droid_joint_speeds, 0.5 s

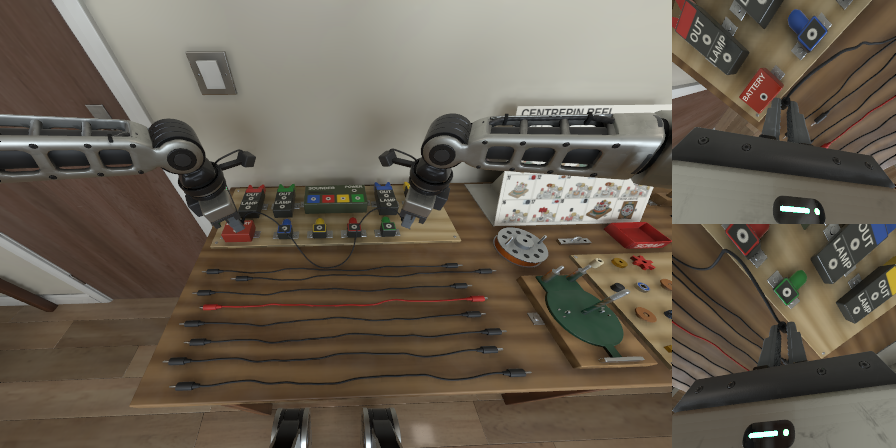R joints 95 41 -105 104 82 -74 -1, 474 -164 101, 18 0 -98, 89 -42 16, 11. L joints 104 51 -116 108 85 -65 -3, 464 222 99, 19 -4 -98, -85 -50 -15, 10. Torso joints 413. Base. Head 0 47. Camera 120 0 465, 68 0 -73, 0 -100 0

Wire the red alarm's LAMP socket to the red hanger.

[-0.34, 0.03, 0.24, 0.16, -0.46, 0.72, 0.77, 1.00, -0.33, 0.38, 0.24, -0.24, 0.30, 0.84, -0.32, 1.00, 0.000, 0.000, 0.000, 0.000, 0.00, 0.00]
